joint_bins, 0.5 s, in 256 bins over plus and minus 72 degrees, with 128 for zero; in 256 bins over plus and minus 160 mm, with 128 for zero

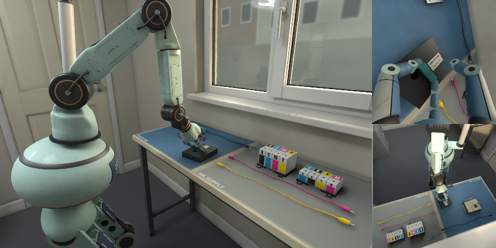R joints 2 40 133 -33 -41 61, 463 70 54, 57 33 -75, 76 -56 33, 50, tips 0 -36 146, 24 13 144, -31 20 146. Torso joints 291. Base. Camera 154 -797 458, 25 92 -31, 96 -28 -3

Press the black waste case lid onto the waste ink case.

127 118 131 124 134 136 62 128 128 128 128 128 128 128 126 128 128 128 128 128
